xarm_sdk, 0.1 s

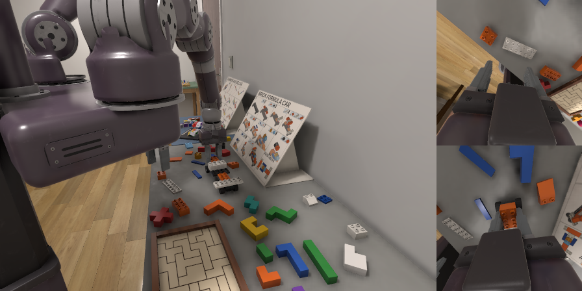R 471 73 55, 0 0 -100, 88 -47 0, 31. L 269 137 96, 0 0 -100, 0 -100 0, 71. Base. Camera -133 -529 447, 67 64 -37, 68 -73 -3
right.set_servo_cartesian([470.7, 72.6, 55.0, 179.9, 0.1, 61.8])
right.set_gripper_position(276)
left.set_servo_cartesian([268.7, 136.6, 95.6, 179.8, -0.1, -0.2])
left.set_gripper_position(638)
base.move(0.0, 0.0, 0.0)

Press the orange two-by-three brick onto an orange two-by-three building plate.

right.set_servo_cartesian([466.4, 70.0, 40.0, 180.2, 0.4, 61.8])
right.set_gripper_position(0)
left.set_servo_cartesian([269.6, 136.9, 95.5, 179.8, 0.0, -0.2])
